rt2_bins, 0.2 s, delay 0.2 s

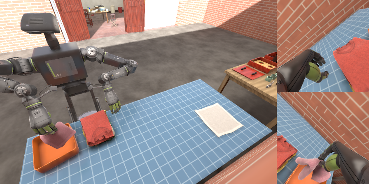R 525 -95 1035, 10 2 -100, 98 19 10, 1, tips 11 35 125, 22 48 125, 9 55 128, -13 48 122, -28 49 109. L 448 221 932, 17 1 -99, -98 -2 -17, 26, tips 15 -26 124, 21 -67 125, 4 -68 125, -13 -68 121, -28 -70 109. Base. Camera 1016 139 1607, -66 32 -68, 44 90 0

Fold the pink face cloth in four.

0 128 128 128 128 128 128 255 128 128 128 128 128 128 128 128 128 128 128 128 128 128 128 128 128 128 128 128 128 186 128 128 128 128 128 128 128 128 128 128 128 128 128 128 128 128 128 128
